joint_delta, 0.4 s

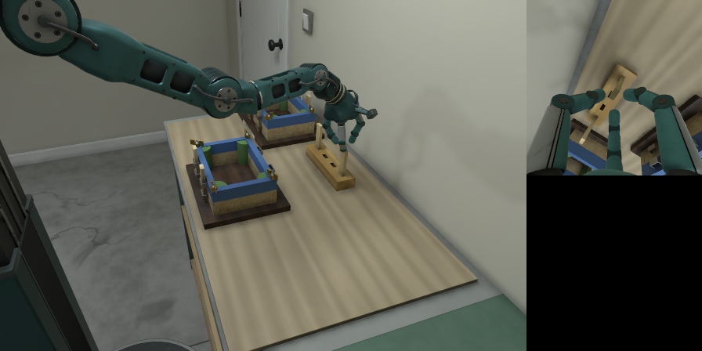R joints -15 50 43 -14 -42 -158, 727 150 161, 21 6 -98, -98 1 -21, 32, tips 0 -24 152, 21 12 152, -21 12 152. Torso joints 802. Base. Camera 202 -697 709, 26 79 -56, 95 -32 -2

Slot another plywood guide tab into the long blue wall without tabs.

R498494498490514508500t500500500i500500500m500500500 B500500500
